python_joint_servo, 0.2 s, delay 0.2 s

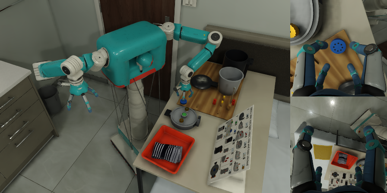R joints 54 105 -22 102 -66 115 114, 320 -494 450, 0 0 -100, 0 100 0, 126, tips 0 -73 123, 72 0 123, 0 72 123, -72 0 123. L joints 74 56 -97 126 -111 67 -48, 321 203 76, 0 0 -100, -74 -67 0, 66, tips 0 40 123, 39 0 124, 0 -39 123, -39 0 123. Torso joints 497. Base. Camera 1149 -697 1239, -59 40 -70, 59 81 -3
right.servo_j([0.939, 1.826, -0.378, 1.783, -1.152, 2.012, 1.995])
right.gripper.move(0.126)
right.move_thumb(0.000, -0.073, 0.123)
right.move_index(0.072, 0.000, 0.123)
right.move_middle(0.000, 0.072, 0.123)
right.move_ring(-0.072, 0.000, 0.123)
left.servo_j([1.284, 0.969, -1.689, 2.202, -1.941, 1.168, -0.837])
left.gripper.move(0.066)
left.move_thumb(0.000, 0.040, 0.123)
left.move_index(0.039, 0.000, 0.124)
left.move_middle(0.000, -0.039, 0.123)
left.move_ring(-0.039, 0.000, 0.123)
torso.move(0.497)
base.move(0.000, 0.000, 0.000)

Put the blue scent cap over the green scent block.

right.servo_j([0.940, 1.824, -0.378, 1.783, -1.153, 2.013, 1.996])
left.servo_j([1.256, 0.953, -1.700, 2.171, -1.972, 1.151, -0.843])
left.move_ring(-0.039, 0.000, 0.124)
